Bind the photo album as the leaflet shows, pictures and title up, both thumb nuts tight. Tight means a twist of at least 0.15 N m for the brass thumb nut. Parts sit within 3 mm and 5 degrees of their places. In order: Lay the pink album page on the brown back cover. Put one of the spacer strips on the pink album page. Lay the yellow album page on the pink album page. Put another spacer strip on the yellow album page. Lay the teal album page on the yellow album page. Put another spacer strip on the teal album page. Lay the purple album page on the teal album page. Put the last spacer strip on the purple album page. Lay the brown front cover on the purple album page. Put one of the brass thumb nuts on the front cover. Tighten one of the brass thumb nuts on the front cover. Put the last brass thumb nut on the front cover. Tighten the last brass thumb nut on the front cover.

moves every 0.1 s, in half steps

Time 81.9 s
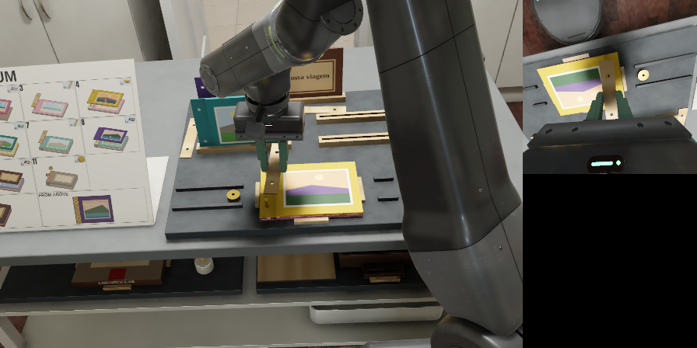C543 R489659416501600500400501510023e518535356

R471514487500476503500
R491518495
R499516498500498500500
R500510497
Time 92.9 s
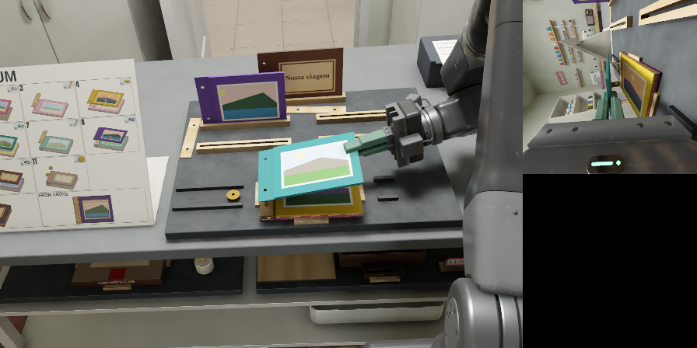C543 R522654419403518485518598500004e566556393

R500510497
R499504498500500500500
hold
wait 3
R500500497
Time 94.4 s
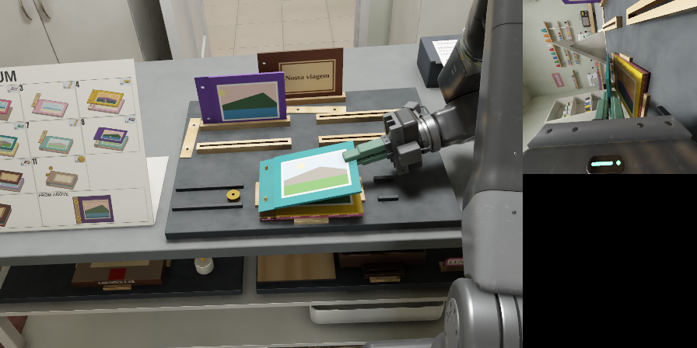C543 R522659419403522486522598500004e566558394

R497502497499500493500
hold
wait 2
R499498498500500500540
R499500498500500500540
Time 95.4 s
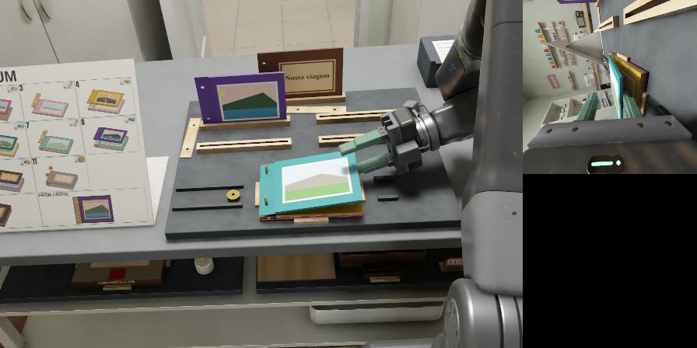C543 R522659419404525486525597499044e565557393

hold
hold
hold
hold
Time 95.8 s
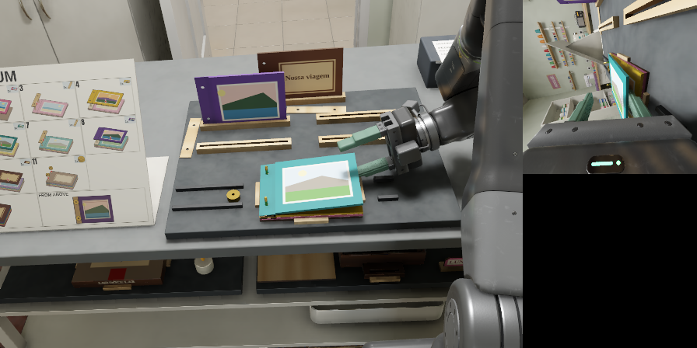C543 R521659419404525486525597499062e565557393

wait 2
R504500499
R512498498
R522496498
R527494499
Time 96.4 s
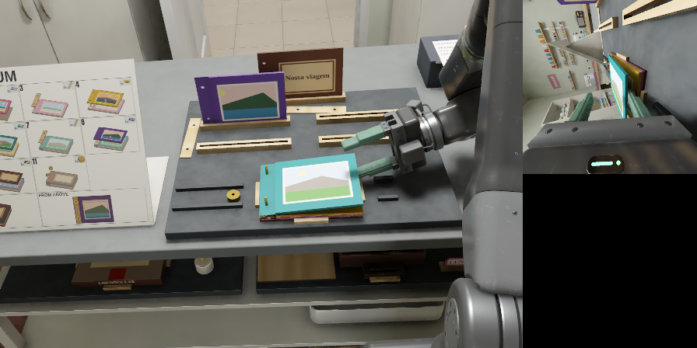C543 R524659419404525486525597499062e567557393

R529490507506498498500
R525486518516494495467
R512488537530488489500
R499494555540482483500
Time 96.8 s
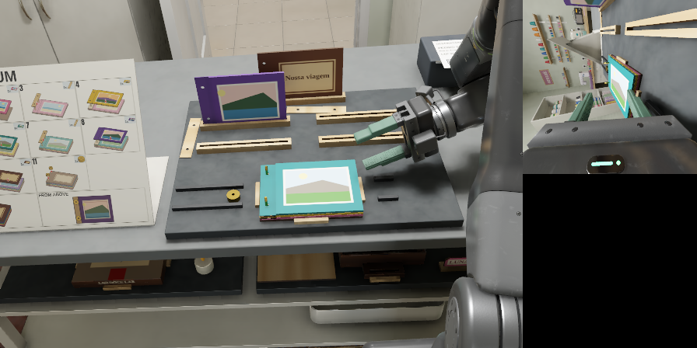C543 R529657422405529485528596508062e568555391

R488500571549478481500
R483504578555476479500
R485506579558474479500
R485504579556472480500
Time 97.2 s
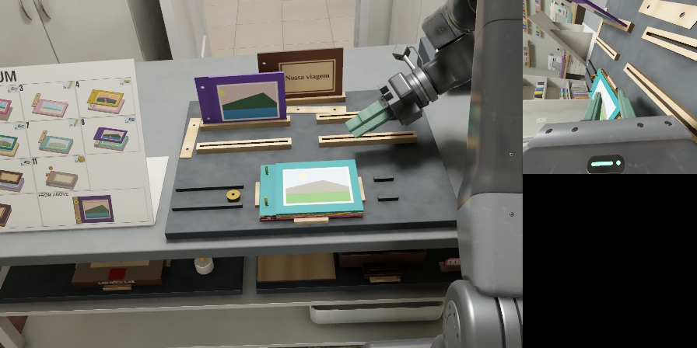C543 R527657438414549484537580547029e560554392

R483504581556472480500
R483504581556472480500
R485504579556472480500
R486504581555470481500
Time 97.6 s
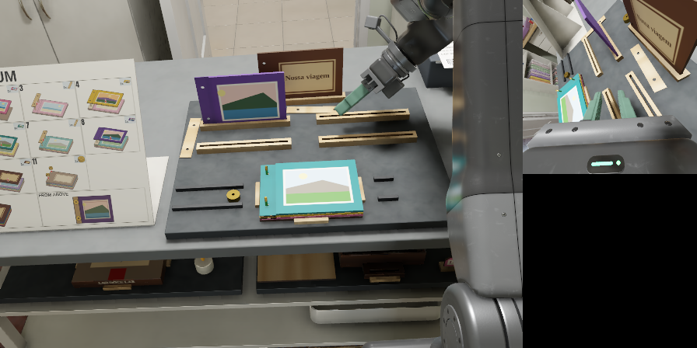C543 R524659458428568492531543585029e553555393

R485506579553470483500
R485508574551474484500
R489512556541480487500
R493516536528486490500
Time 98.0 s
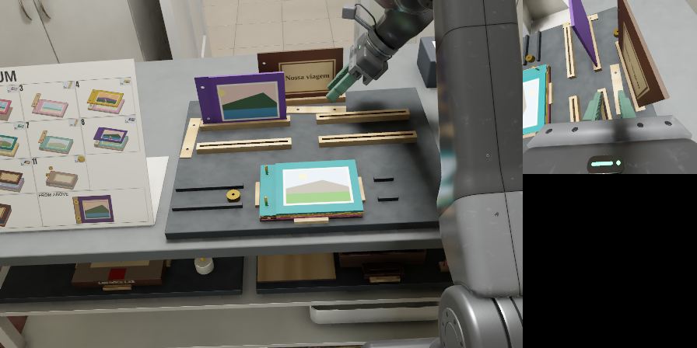C543 R521660473437578504515507599029e548558396

R498518520513492494500
R498512507
R500508500
hold
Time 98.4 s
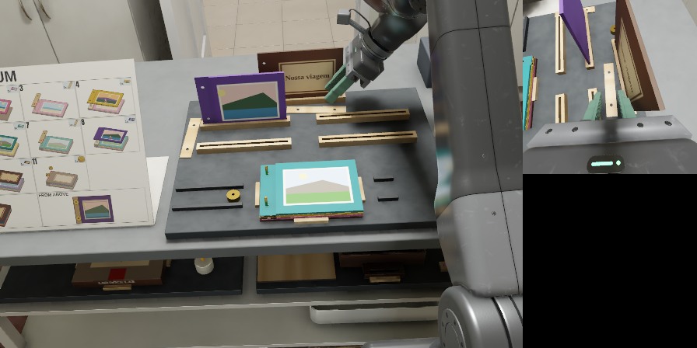C543 R521664477439579507511500599029e547561398

hold
hold
R500504497503500500500
R500512497
R500522497
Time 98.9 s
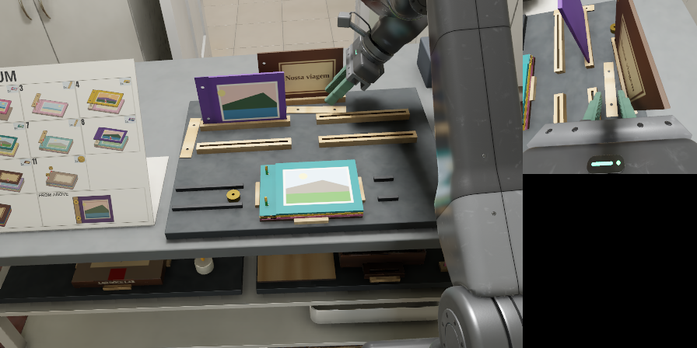C543 R521665476439579508511499599029e548561398

R502530499
R502530499
R500524497
R500514497
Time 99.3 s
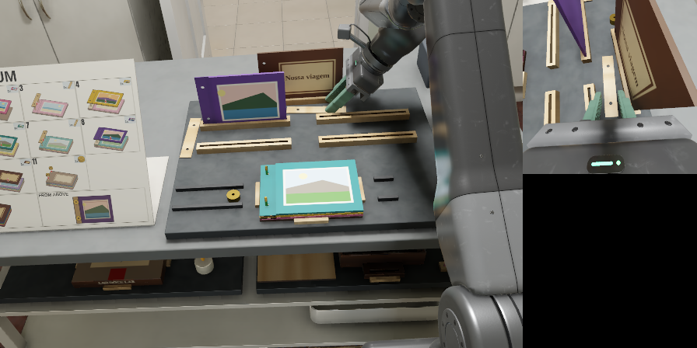C543 R521671476439579507511500599029e548564401

R499506498
hold
R500500500502500499471
hold
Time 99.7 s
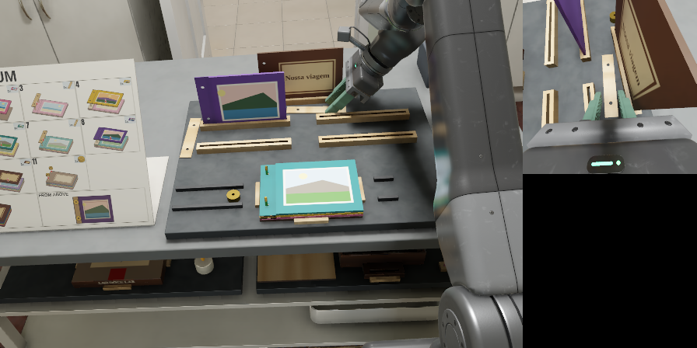C543 R521672476439579508511499599029e548564401

hold
hold
hold
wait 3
R500494497
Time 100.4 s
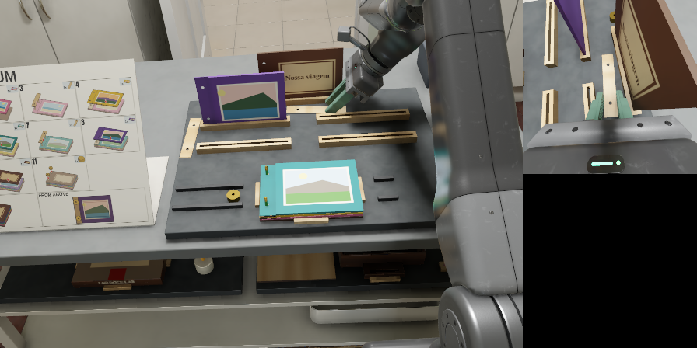C543 R521672476439579508511499599023e548564401

R500486497
R499472498
R500460497
R505454491500494500500
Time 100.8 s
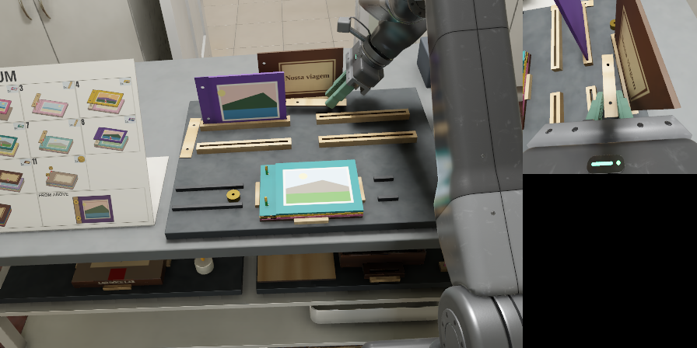C543 R521667476439579508511499599023e547562399

R510454481500486497500
R514460463502468496500
R512466439502452493500
R499472413502442493500
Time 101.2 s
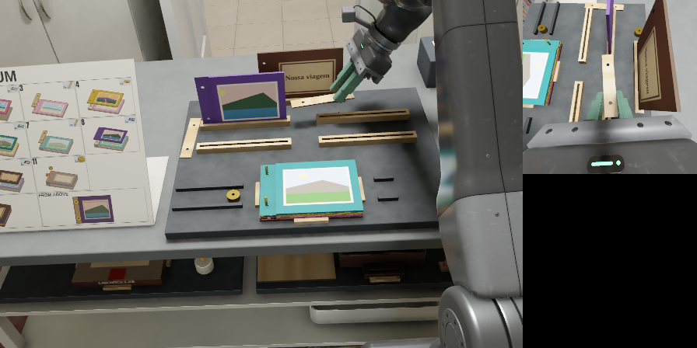C543 R523658466442581493484497599023e548557395

R483478393502436493500
R466482386501434494500
R454484386501436494500
R445488390499436496500
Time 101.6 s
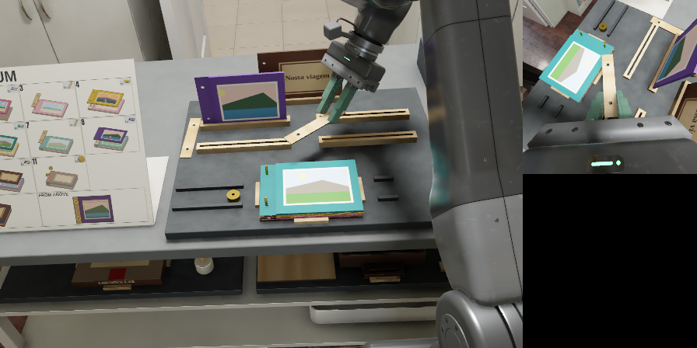C543 R517655446453584472446497584023e541550387

R435492395497436497500
R428496402496436498500
R422498411494434499500
R423502431493434501500
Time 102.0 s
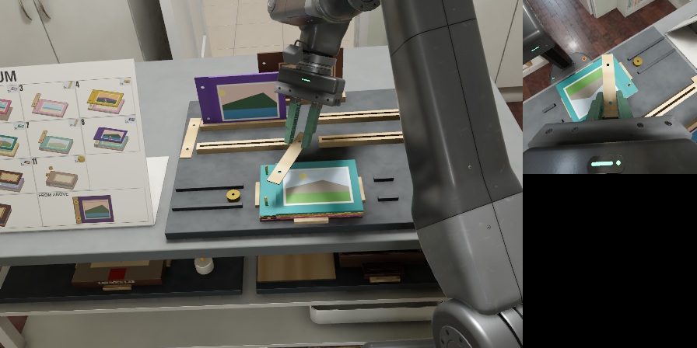C543 R499654424476583450410500543023e528547380

R427508454491436502500
R440516480490444503500
R458522498491454502500
R478526505496472501500
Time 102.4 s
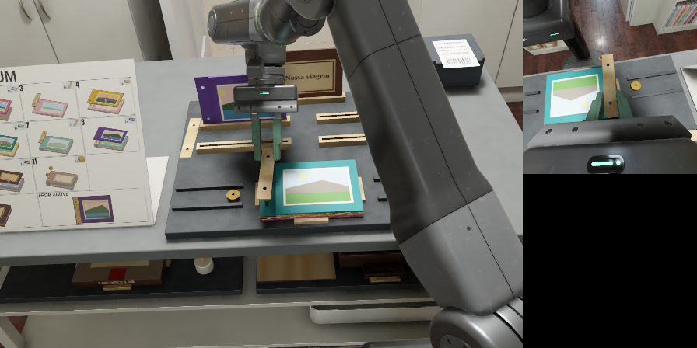C543 R487658421497579439400500506023e513555383

R490524503498486501500
R498516501
R502510499
hold
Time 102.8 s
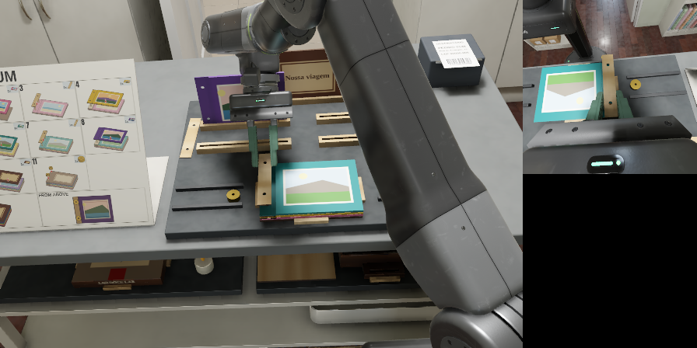C543 R486661421499579439400500502023e510559386

hold
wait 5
R504500499
hold
hold
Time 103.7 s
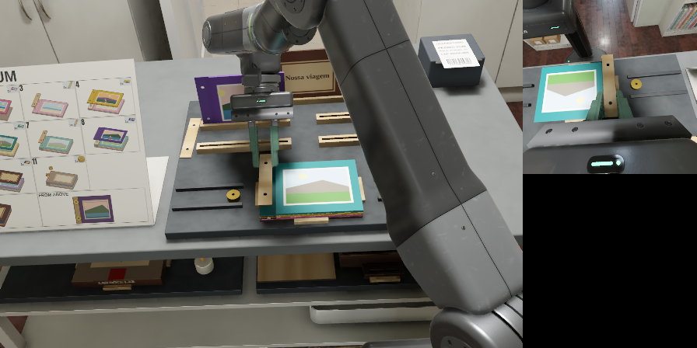C543 R486661421499579439400500502023e510559386

R502498499
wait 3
R502500499498500501500
R502502499500498503500
R500506500500498503500
